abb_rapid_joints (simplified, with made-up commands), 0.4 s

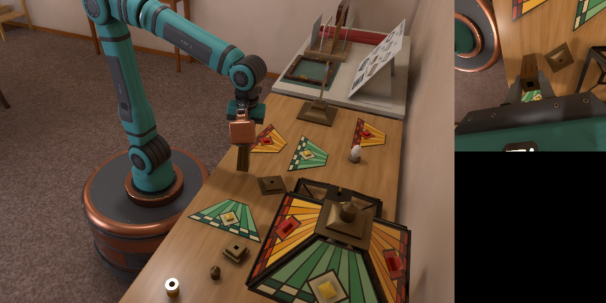R joints -10 -13 119 0 74 69, 503 78 159, 0 0 -100, 86 51 0, 31. Base. Camera 1061 -620 809, -53 58 -62, 74 68 1
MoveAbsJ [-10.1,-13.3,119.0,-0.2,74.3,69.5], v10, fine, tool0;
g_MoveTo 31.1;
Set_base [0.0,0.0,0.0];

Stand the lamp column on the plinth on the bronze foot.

MoveAbsJ [-21.8,-11.8,110.6,-0.4,81.3,64.7], v300, fine, tool0;
g_MoveTo 0.0;
Set_base [0.0,0.1,0.0];
